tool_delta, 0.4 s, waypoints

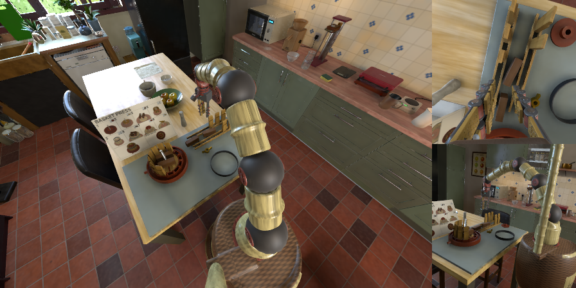R -71 695 720, -1 100 0, 79 0 -62, 30. Base. Camera 911, 0 83 56, 100 0 0

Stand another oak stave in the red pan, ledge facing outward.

R557496530500501532500 B500500500
